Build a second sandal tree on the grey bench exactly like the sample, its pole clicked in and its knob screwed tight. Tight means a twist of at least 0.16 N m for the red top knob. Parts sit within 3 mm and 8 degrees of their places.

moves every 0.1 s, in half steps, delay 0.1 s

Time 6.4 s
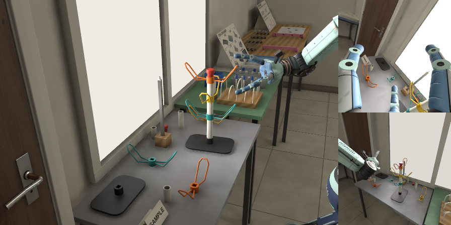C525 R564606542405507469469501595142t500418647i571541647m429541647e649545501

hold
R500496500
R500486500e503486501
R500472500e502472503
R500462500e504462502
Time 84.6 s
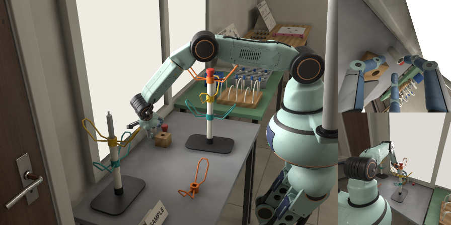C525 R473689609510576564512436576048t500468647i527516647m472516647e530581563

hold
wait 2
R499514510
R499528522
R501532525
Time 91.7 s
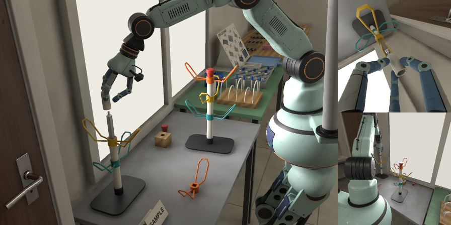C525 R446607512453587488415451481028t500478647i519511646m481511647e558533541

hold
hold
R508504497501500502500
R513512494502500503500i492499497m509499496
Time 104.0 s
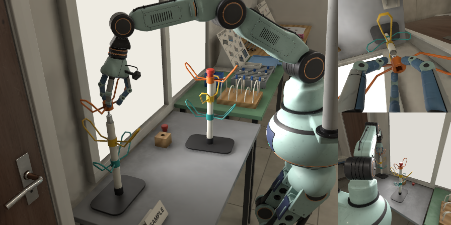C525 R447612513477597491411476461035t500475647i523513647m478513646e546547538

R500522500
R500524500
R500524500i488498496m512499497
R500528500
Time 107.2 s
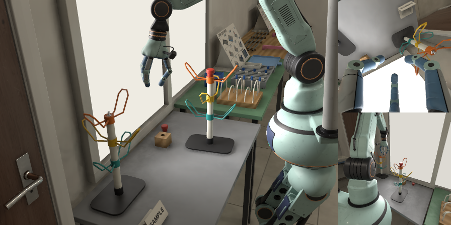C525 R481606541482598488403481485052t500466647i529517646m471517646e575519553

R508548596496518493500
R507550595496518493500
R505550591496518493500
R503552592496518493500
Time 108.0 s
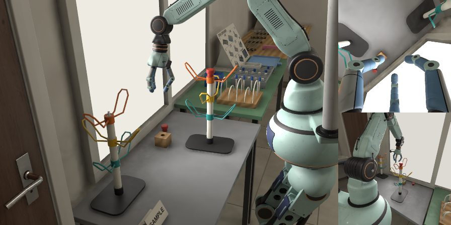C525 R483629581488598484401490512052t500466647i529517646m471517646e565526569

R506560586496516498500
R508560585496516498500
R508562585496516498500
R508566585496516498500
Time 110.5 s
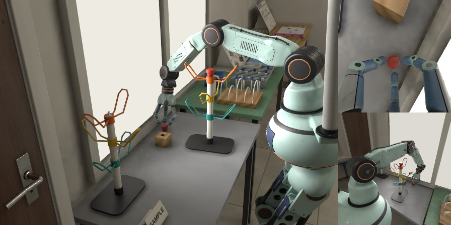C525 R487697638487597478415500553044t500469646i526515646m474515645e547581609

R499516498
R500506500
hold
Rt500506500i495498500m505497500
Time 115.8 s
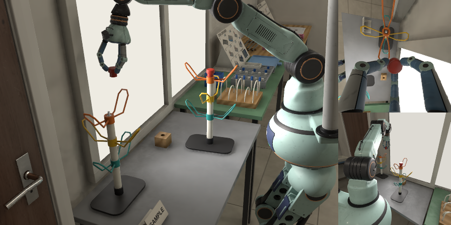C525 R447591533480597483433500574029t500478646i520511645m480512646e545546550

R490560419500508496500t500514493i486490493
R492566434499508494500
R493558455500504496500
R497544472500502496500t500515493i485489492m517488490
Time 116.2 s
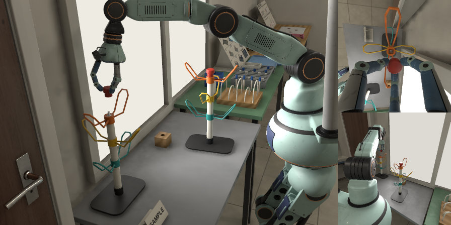C525 R445603515483597485438502578029t500478646i520511645m480512646e540556540

R500522488t500516493i483489492m519487490
R501506497t500517492i483488491m519487489
hold
Rt500516493i483489491m518487490
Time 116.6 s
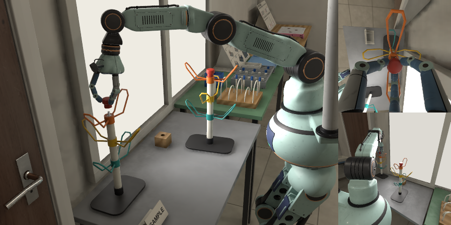C525 R445609511485598485439503579029t500478646i520511645m480512646e538560538

hold
R501500502i484489492m517488490 B500501500
R503500505 B501503500
R506500510 B502505500
R506500513t500515493i485490492m516488491 B502507500
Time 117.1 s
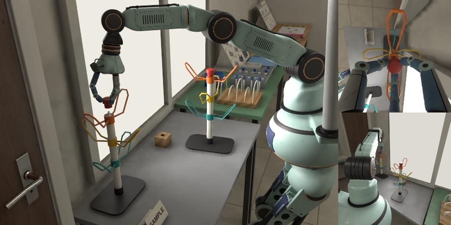C525 R445609511485598484438503579029t500478646i520511645m480511646e539558538

R508500516 B503509500
R512500519 B504510500
R513498520 B504512500
R512500523 B504513500
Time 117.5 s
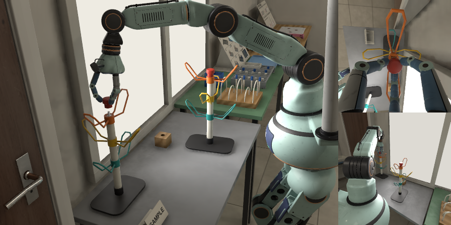C525 R445609512485598484438503579029t500478646i520511645m480511646e539553537

R515500524 B505514500
R516500526 B505514500
R515500528 B505514500
R515500528 B505514500
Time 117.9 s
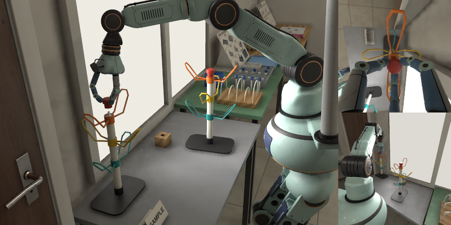C525 R445609511485598484438503579029t500478646i520511645m480511646e540546535

R515498528 B505515500
R514500527 B505514500
R512500523 B504513500
R512500523 B504512500
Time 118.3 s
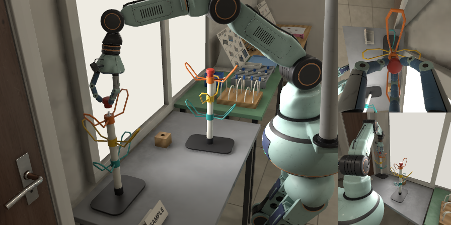C525 R445609512485598484438503579029t500478646i520511645m480511646e540541532

R513498520 B504511500
R511498517 B504510500
R507500515 B503508500
R507500512 B502506500
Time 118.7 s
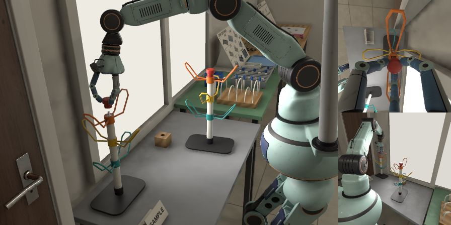C525 R445609511485598484438503579029t500478646i520511645m480511646e540538529

R505500509 B501504500
hold
R501500502
hold
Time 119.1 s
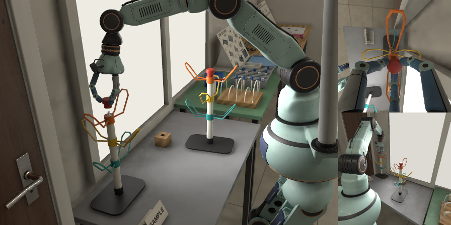C525 R445609511485598484438503579029t500478646i520511645m480511646e540537529

hold
hold
hold
hold
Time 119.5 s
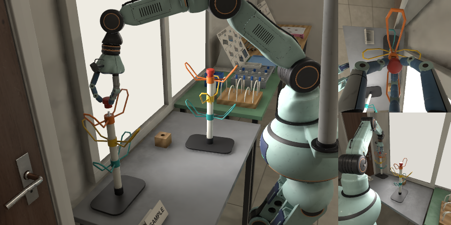C525 R445609512485598484438503579029t500478646i520511645m480511646e540537529

hold
hold
R498512501497500502500
R497524499495500503500
R498524501496500500500
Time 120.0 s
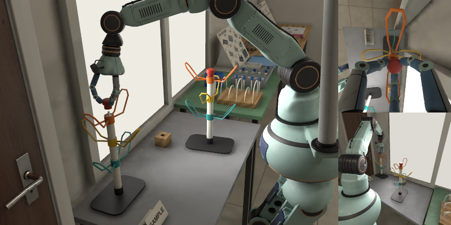C525 R445611512484597483438504579029t500478646i520511645m480511646e540537529

R500520500
R500514500498504501500
R500510500499510503500
R500504500500518500500
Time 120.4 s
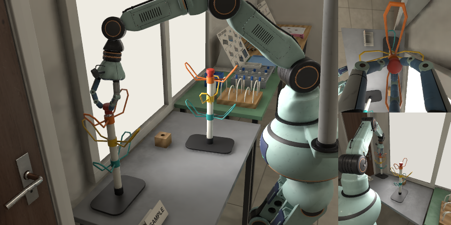C525 R444615512483597481440505580029t500478646i520511645m480511646e540538529

R499500498500524500500
R499500498500530500500t500517492i483490492m517488491
R499500498500534500500
R499500498498534501500
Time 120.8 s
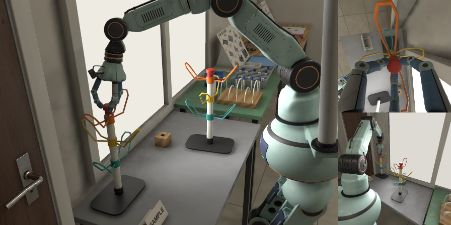C525 R445615512480597486457505590029t500478646i520510645m480511645e541536529

R499500498498532501500
R499500498500532500500
R499500498500532500500i484491492m515487491
R498500497500532500500
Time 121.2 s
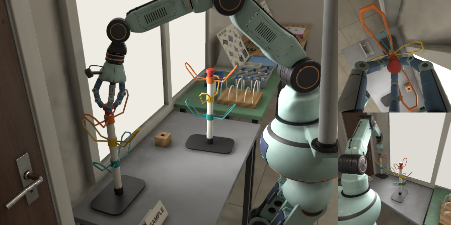C525 R445615511477597491480505598029t500478646i520510646m480511645e543535527

R498500497500530500500
R499500498498524501500
R499500498498518501500
hold
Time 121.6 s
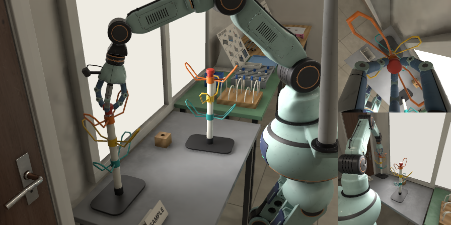C525 R445615511476597495501505600029t500478646i520511646m480511645e543534526

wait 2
Rt500508497i492495497m508494497
Rt500501500i499500500m501500500
Rt500498500i502501500m498501500
R499502498500500500500t500496500i504502500m497502500
Rt500494500i505503500m495502500
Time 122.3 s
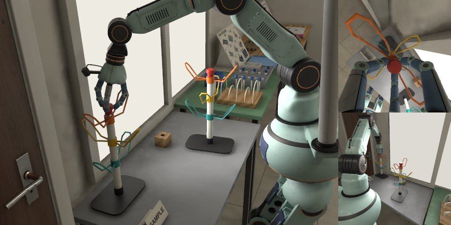C525 R445615511476597496503505600033t500476646i521512646m478513646e543534526

Rt500494500i505503500m494503500
Rm495502500
Rm499501500
R498500501500500496500m500500501
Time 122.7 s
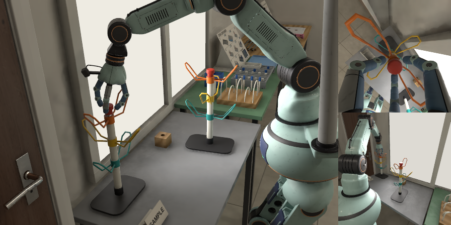C525 R444615511476597496503505600046t500470646i526515646m472516646e543534526

R498498501502500487500i500501501m501500501
R496498500503500479500
R494498499505502474500
R494500499505502474500
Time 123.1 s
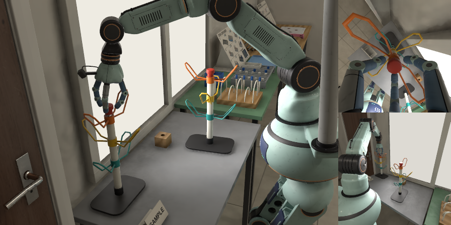C525 R444615511487599498504503600046t500469646i527516647m473516647e539539525

R496500500503500479500
R498500501502476487500
R500500500501436494500
R502500499502410499500
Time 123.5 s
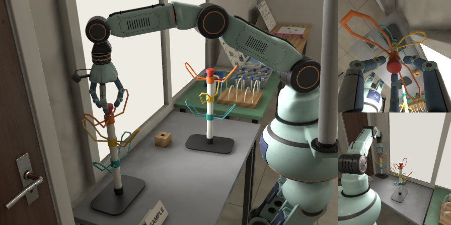C525 R444615511500600500491500600046t500469646i527516647m473516647e530551523

R500500500501400502500
R500500500500398500500
R500500500500398500500
R500500500500400500500
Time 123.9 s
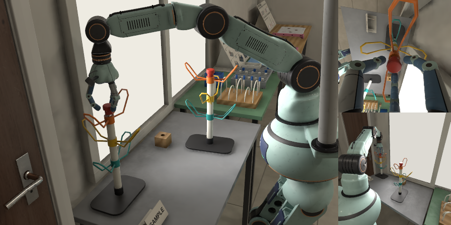C525 R444615511500600500425500567046t500469646i527516647m473516647e530551523

R500500500500398500500
R500500500500398500500
R500500500500400500500
R500500500500400500500
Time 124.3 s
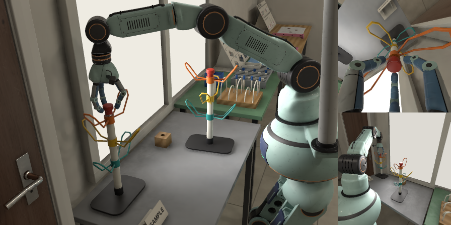C525 R444615511500600500400500496046t500469646i527516647m473516647e530551523

R500500500501400502500
R500500500501398502500
R500500500500398500500
R500500500502400499500
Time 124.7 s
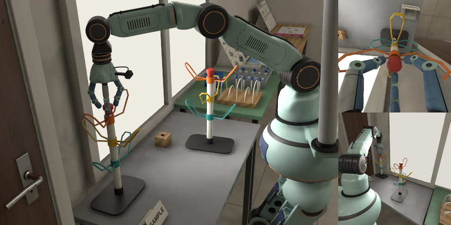C525 R444615511500600500431500427046t500469646i527516647m473516647e530551523

R500500500500400500500
R500500500500398500500
R500500500501398502500
R500500500501398502500
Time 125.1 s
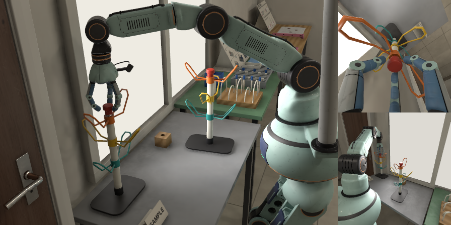C525 R444615511500600500500500400046t500469646i527516647m473516647e530551523

R500500500500398500500
R500500500500398500500
R500500500501400502500
R500500500501400502500
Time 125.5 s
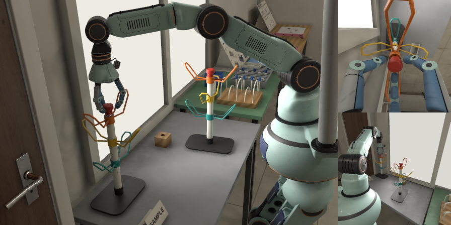C525 R444615511500600500570500429046t500469646i527516647m473516647e530551523

R500500500500398500500
R500500500500422500500
R500500500500462500500
R500500500
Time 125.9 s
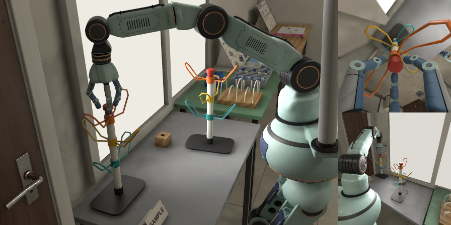C525 R444615511500600500599500484046t500469646i527516647m473516647e530551523

hold
Rt500504501i495497500m504497500
hold
Rt500505500i495497500m505497500
Rt500501499i498499499m501499499
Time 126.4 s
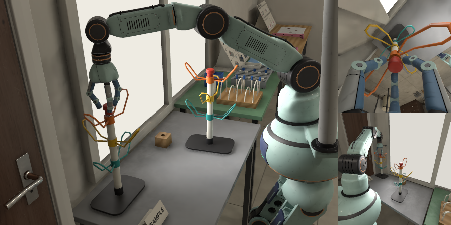C525 R444615511500600500599500485039t500472647i523514647m476514647e530551523

Rt500509497i489493495m511494496
Rt500517493i479487488m521488489
Rt500525488i470482480m530483481
Rt500517492i475486486m523487487
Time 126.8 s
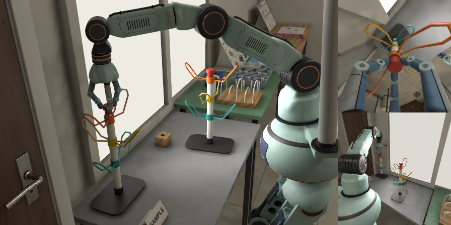C525 R444615511500600500599500485028t500479645i520511646m481511645e530551523

R500498500500524500500t500512495i481489490m518491491
R500500500500568500500t500511495i482490491m516492492
R500500500500598500500t500510496i483491492m515492493
R500500500500606500500m515491492
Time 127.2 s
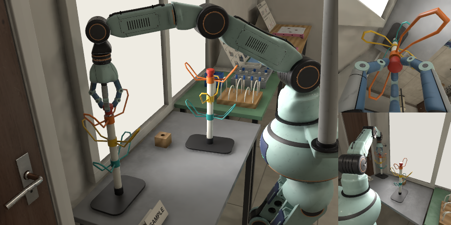C525 R444615511500600500589500454028t500479645i520511646m481511645e530551523

R500500500500608500500t500512495i481490490m516491491
R499500498499610498500i480490490m517490491
R499500498499608498500i481491491m516491492
R500500500500606500500t500511495
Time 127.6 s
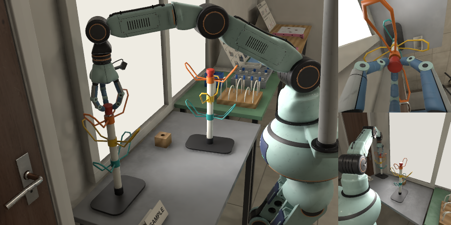C525 R444615511500600500527500404028t500478645i520511646m481511645e530551523

R500500500500608500500i482492491m515492492
R499500498500608500500m514492493
R499500498500608500500
R499500498498608501500
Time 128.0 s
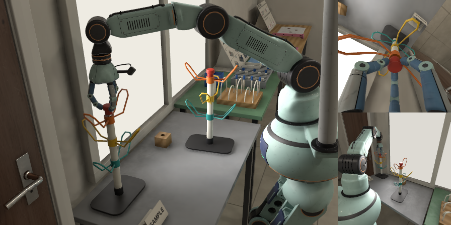C525 R444615511500600501448501414028t500478645i520511646m481511645e530551523

R497500499498606501500m515492492
R497500499497608499500
R499500498499608498500t500513495i481492491m516492492
R499500498500608500500m517492492
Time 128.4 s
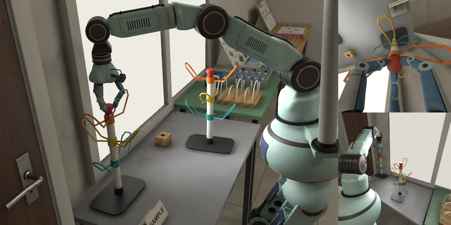C525 R444615511500600500402500479028t500478645i520511646m481510645e530551523

R497500499500608500500t500513494
R497500499498606501500
R497500499498608501500t500512495i482492491m516493492
R497500499500606500500t500511495i483492492
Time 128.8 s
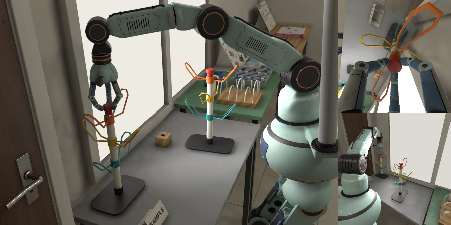C525 R444615511500600500417500556028t500478645i519511646m480510646e530552523

R497500499500608500500
R498500501500608500500m516493493
R498500501500606500500
R497500499500608500500
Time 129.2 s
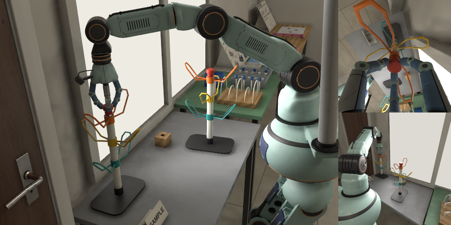C525 R444615511501600500484500599028t500478645i519511646m480510646e530552523

R498500501500608500500
R500500500500608500500
R498500501500608500500
R498500501500606500500
